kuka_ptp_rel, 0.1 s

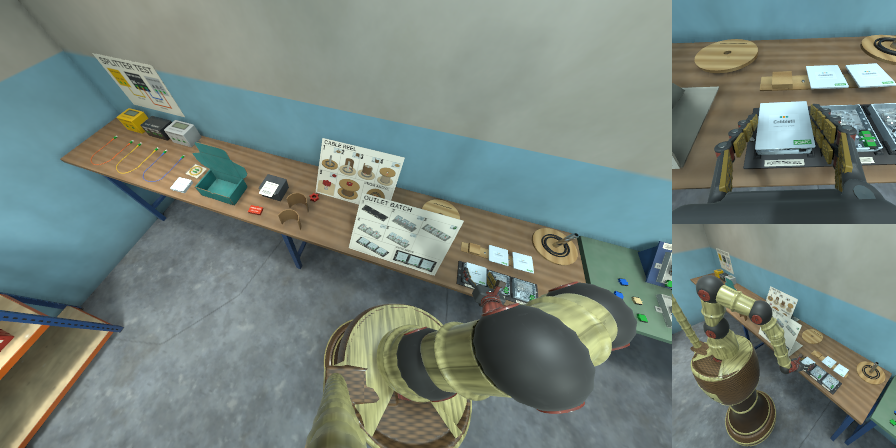R joints 72 13 91 65 -60 -50 -170, 365 -433 901, 78 -26 -56, -31 -95 1, 85. Torso joints 403. Base. Camera 40 188 1879, 50 2 -86, 3 -100 0

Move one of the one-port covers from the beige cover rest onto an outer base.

PTP_REL {A1 -0.11, A2 0.33, A3 0.19, A4 -0.33, A5 0.27, A6 -0.09, A7 -0.25}
GRIP(75.4)
